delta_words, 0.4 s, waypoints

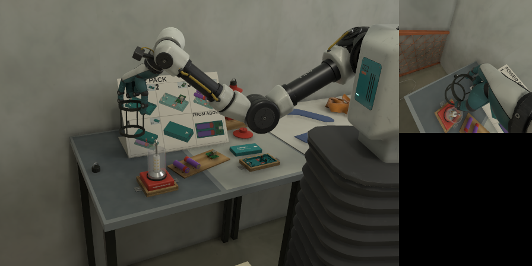R -181 377 996, -8 99 -11, -83 0 55, 46, tips 15 7 125, 15 91 126, 7 45 63, -10 43 55, -22 42 51. Base. Camera 658, 2 41 91, 100 -4 0

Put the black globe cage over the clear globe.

R left 1 near 1 tipaway 0 close 14t500510500i500492501m500500500r500500500l500500500 B446532457
